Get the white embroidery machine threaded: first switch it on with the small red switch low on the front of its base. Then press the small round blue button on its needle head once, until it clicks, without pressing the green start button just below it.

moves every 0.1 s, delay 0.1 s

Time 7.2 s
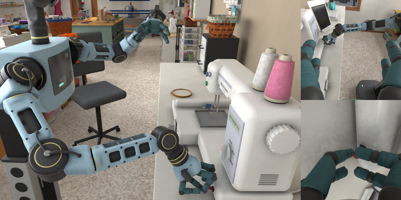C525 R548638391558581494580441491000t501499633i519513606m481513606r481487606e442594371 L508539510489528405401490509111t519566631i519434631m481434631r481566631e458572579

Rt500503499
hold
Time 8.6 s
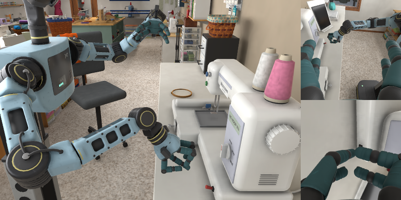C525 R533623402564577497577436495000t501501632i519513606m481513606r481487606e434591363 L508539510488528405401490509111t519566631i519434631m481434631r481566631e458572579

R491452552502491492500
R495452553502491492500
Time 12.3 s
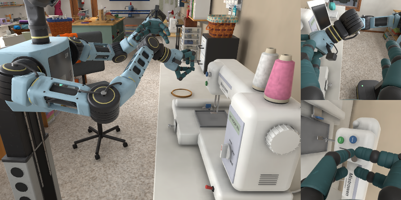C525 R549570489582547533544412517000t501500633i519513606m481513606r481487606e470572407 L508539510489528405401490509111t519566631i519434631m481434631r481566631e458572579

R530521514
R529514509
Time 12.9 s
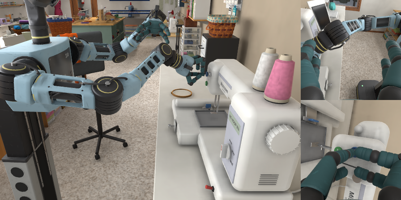C525 R561577494582547533544412517000t501500633i519513606m481513606r481487606e471569415 L508539510489528405401490509111t519566631i519434631m481434631r481566631e458572579

R506499499
R505499499
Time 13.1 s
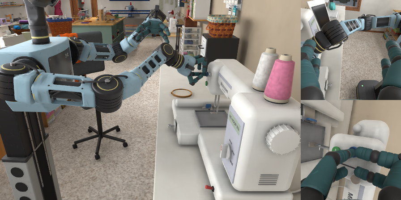C525 R563577494582547533544412517000t501500633i519513606m481513606r481487606e472567416 L508539510489528405401490509111t519566631i519434631m481434631r481566631e458572579

hold
hold
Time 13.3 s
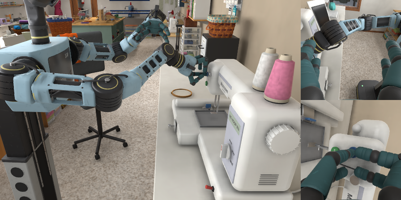C525 R563576494582547533544412517000t501500633i519513606m481513606r481487606e472567416 L508539510489528405401490509111t519566631i519434631m481434631r481566631e458572579

Rt500501499
Rt500502499
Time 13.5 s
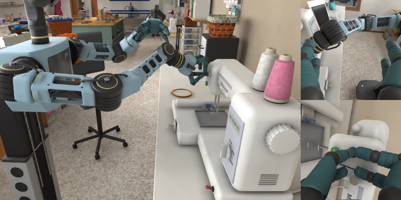C525 R563576494582547533544412517000t501499633i519513606m481513606r481487606e472567417 L508539510489528405401490509111t519566631i519434631m481434631r481566631e458572579

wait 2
R494500498
R484500497t500503499
R470500495499500502500
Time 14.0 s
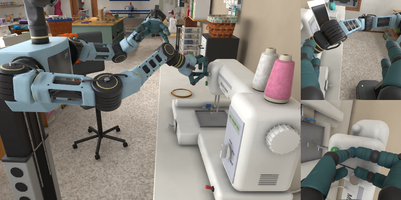C525 R563576494582547533544412517000t501499633i519513606m481513606r481487606e472567417 L508539510489528405401490509111t519566631i519434631m481434631r481566631e458572579

R456499493498500505500
R446498488496500509500t500499500
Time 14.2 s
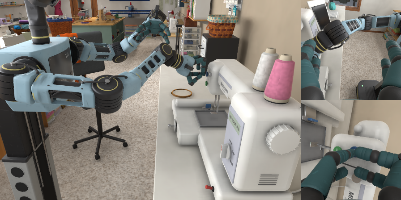C525 R560577494582547533544412517000t501501632i519513606m481513606r481487606e472568414 L508539510488528405401490509111t519566631i519434631m481434631r481566631e458572579

R440498484495500512500e498501477
R441498480494500514500e497500477
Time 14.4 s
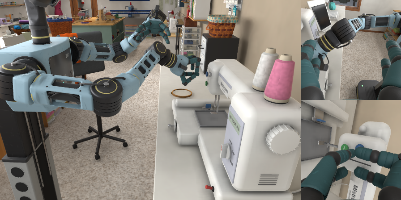C525 R553577492580550532547414518000t501502632i519513606m481513606r481487606e471568410 L508539510488528405401490509111t519566631i519434631m481434631r481566631e458572579

R446499479494500514500e497500480
R456499481495500512500
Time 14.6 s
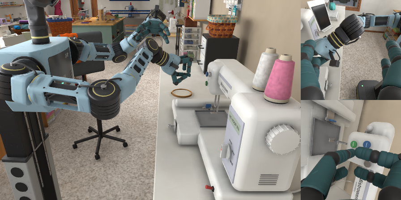C525 R543576489577556531553417521000t501501632i519513606m481513606r481487606e471568406 L508539510489528405401490509111t519566631i519434631m481434631r481566631e458572579

R466499484496500509500
R478499489
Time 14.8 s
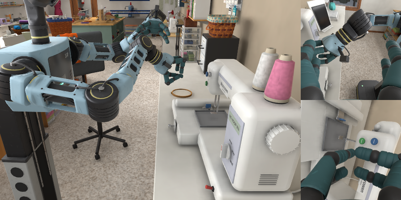C525 R535576486573562529558422523000t501500632i519513606m481513606r481487606e470568403 L508539510489528405401490509111t519566631i519434631m481434631r481566631e458572579

hold
R494499497499500502500
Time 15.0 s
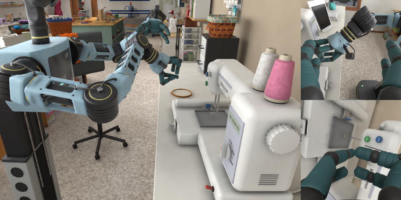C525 R531576484570565528561424524000t501500632i519513606m481513606r481487606e470568401 L508539510488528405401490509111t519566631i519434631m481434631r481566631e458572579

hold
hold
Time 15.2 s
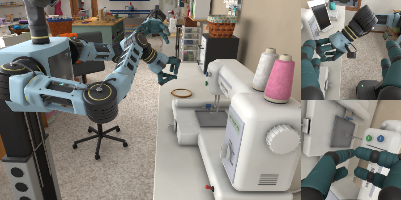C525 R530576484570566528561425525000t501500632i519513606m481513606r481487606e470568401 L508539510488528405401490509111t519566631i519434631m481434631r481566631e458572579

hold
hold
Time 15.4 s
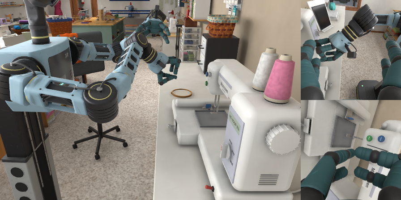C525 R530576484569567528562426525000t501500632i519513606m481513606r481487606e470568401 L508539510489528405401490509111t519566631i519434631m481434631r481566631e458572579

Rt502490504i500505508m500505508r500495508
Rt507470506i500521521m500521521r500479521
Rt511450503i500541525m500541525r500459525
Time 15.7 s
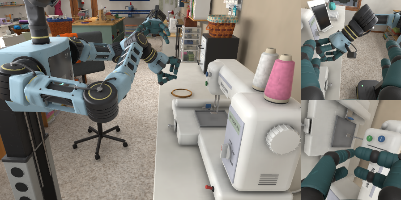C525 R530576484569567528562426525000t502499633i519514607m481513607r481487607e470568401 L508539510489528405401490509111t519566631i519434631m481434631r481566631e458572579

Rt513448497i500547518m500547518r500453518
Ri500535507r500465507
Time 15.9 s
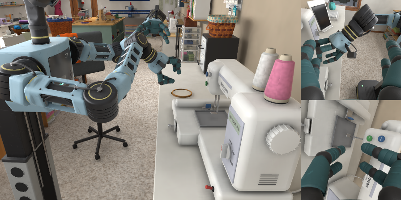C525 R530576484569567528562426525040t507473638i519530624m481530624r481470624e470568401 L508539510489528405401490509111t519566631i519434631m481434631r481566631e458572579

Rt505479494i500520500m500520500r500480500
Rt504490497
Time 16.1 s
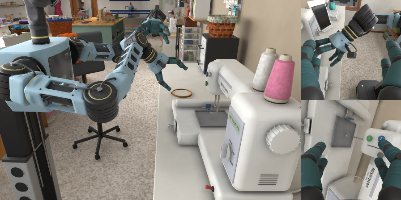C525 R530576484569567528562426525099t515443635i519558632m481558632r481442632e470568401 L508539510489528405401490509111t519566631i519434631m481434631r481566631e458572579

hold
Rt502498499
